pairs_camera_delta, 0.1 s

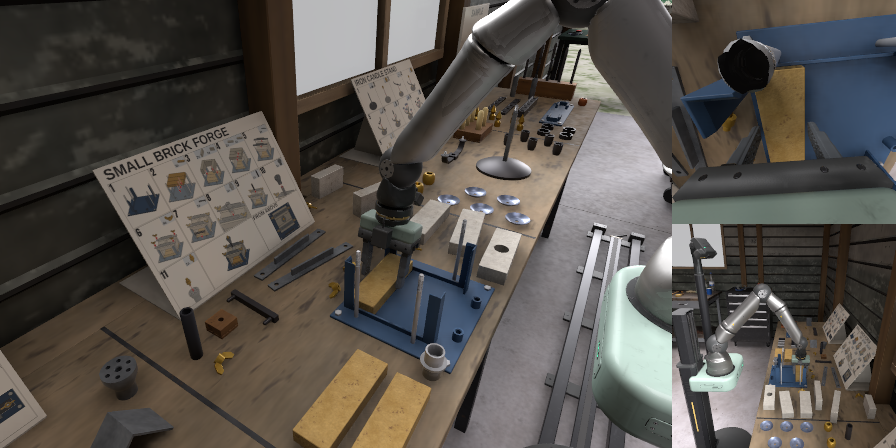R 93 101 839, -10 91 39, 83 29 -47, 66. Base. Camera 556, 0 -86 -52

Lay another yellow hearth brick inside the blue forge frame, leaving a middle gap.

position x=+0 y=-29 z=-18
